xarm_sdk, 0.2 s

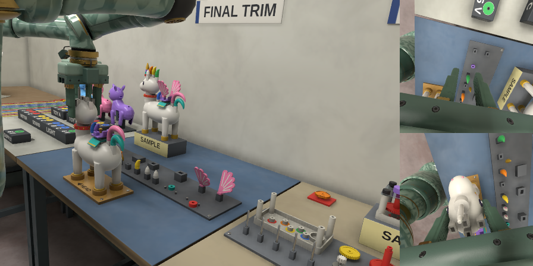R 373 50 185, 0 1 -100, 100 -7 0, 55. L 481 238 182, 0 0 -100, 100 -7 0, 28. Base. Camera -50 -652 355, 77 59 -25, 62 -78 8
right.set_servo_cartesian([373.3, 50.1, 185.1, 179.8, -0.7, 86.1])
right.set_gripper_position(429)
left.set_servo_cartesian([481.2, 237.9, 181.7, 179.8, 0.0, 86.2])
left.set_gripper_position(216)
base.move(0.0, 0.0, 0.0)

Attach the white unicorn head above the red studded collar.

right.set_servo_cartesian([373.4, 49.3, 170.4, 180.1, -0.4, 86.1])
right.set_gripper_position(353)
left.set_servo_cartesian([482.2, 238.2, 181.1, 179.9, 0.0, 86.2])
base.move(-0.1, 0.0, 0.0)
